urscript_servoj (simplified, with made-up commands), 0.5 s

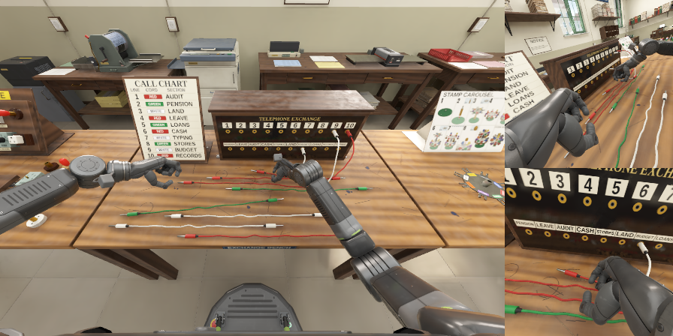R joints 28 18 -29 94 21 -64 55, 558 -87 50, 11 49 -86, 97 -23 -1, 7, tips 18 31 106, 18 63 108, 7 44 74, -10 40 66, -21 39 60. L joints 54 75 -68 99 138 -36 -45, 453 269 149, 1 -53 -85, -77 54 -35, 7, tips 18 -31 106, 18 -63 108, 7 -44 74, -10 -40 66, -22 -39 60. Torso joints 320. Base. Head 0 46. Camera 83 2 611, 68 0 -73, 0 -100 0
right: servoj([0.4962, 0.3101, -0.5061, 1.6467, 0.3667, -1.1117, 0.9633])
right: rq_move(236)
right: set_thumb([0.018, 0.031, 0.106])
right: set_index([0.018, 0.063, 0.108])
right: set_middle([0.007, 0.044, 0.074])
right: set_ring([-0.010, 0.040, 0.066])
right: set_little([-0.021, 0.039, 0.060])
left: servoj([0.9382, 1.3127, -1.1839, 1.7311, 2.4007, -0.6197, -0.7807])
left: rq_move(236)
left: set_thumb([0.018, -0.031, 0.106])
left: set_index([0.018, -0.063, 0.108])
left: set_middle([0.007, -0.044, 0.074])
left: set_ring([-0.010, -0.040, 0.066])
left: set_little([-0.022, -0.039, 0.060])
set_torso([0.320])
set_base([0.000, 0.000, 0.0000])
set_head([0.0011, 0.7999])

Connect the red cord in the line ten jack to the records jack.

right: servoj([0.5691, 0.2595, -0.5155, 1.4521, 0.3778, -1.0099, 0.9103])
right: set_thumb([0.018, 0.031, 0.107])
right: set_index([0.018, 0.062, 0.108])
left: set_thumb([0.018, -0.031, 0.107])
left: set_middle([0.006, -0.044, 0.075])
left: set_little([-0.021, -0.039, 0.060])
set_base([0.000, 0.000, -0.0001])
